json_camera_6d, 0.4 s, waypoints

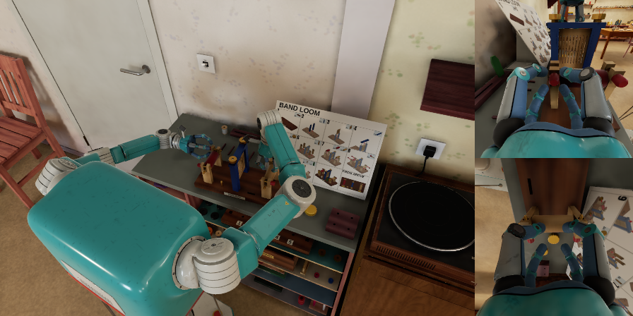R 122 24 1306, 8 68 73, 92 -33 21, 39, tips 0 -26 123, 26 0 123, 0 26 123, -26 0 123. L -117 -41 1455, 94 20 -28, -28 1 -96, 30, tips 0 21 123, 22 0 123, 0 -22 123, -21 0 123. Base. Camera 1125, -8 -69 -72
{"right": {"position": [0.122, 0.024, 1.306], "rotation": [-0.386, -0.653, 0.651, 0.919, -0.332, 0.211], "gripper": 0.039, "thumb": [0.000, -0.026, 0.123], "index": [0.026, 0.000, 0.123], "middle": [0.000, 0.026, 0.123], "ring": [-0.026, 0.000, 0.123]}, "left": {"position": [-0.117, -0.041, 1.455], "rotation": [0.186, -0.980, -0.065, -0.285, 0.010, -0.959], "gripper": 0.030, "thumb": [0.000, 0.021, 0.123], "index": [0.022, 0.000, 0.123], "middle": [0.000, -0.022, 0.123], "ring": [-0.021, 0.000, 0.123]}, "base": [0.000, 0.000, 0.000]}

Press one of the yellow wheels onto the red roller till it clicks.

{"right": {"position": [0.168, 0.029, 1.294], "rotation": [-0.092, -0.899, 0.429, 0.996, -0.083, 0.041], "gripper": 0.083, "thumb": [0.000, -0.048, 0.123], "index": [0.048, 0.000, 0.123], "middle": [0.000, 0.048, 0.123], "ring": [-0.048, 0.000, 0.123]}, "left": {"position": [-0.139, -0.045, 1.463], "rotation": [0.186, -0.980, -0.066, -0.283, 0.011, -0.959], "gripper": 0.030, "thumb": [0.000, 0.021, 0.123], "index": [0.021, 0.000, 0.122], "middle": [0.000, -0.022, 0.122], "ring": [-0.021, 0.000, 0.123]}, "base": [0.000, 0.000, 0.000]}
